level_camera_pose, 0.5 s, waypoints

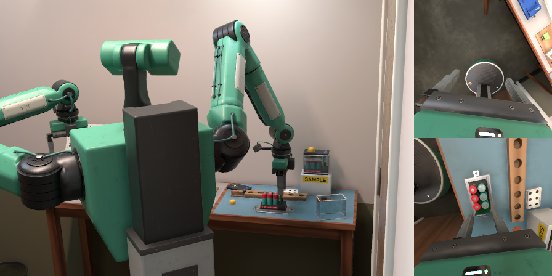R 231 725 1818, 0 100 1, 28 -1 96, 44. L -454 526 1672, 0 100 0, 91 0 41, 110. Camera 806, -1 28 96, 100 5 0
R558681705500600501528499596044 L387632668500600500591500541110

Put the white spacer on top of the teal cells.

R560680721510599498526499597004 L386632668500600500591500541110
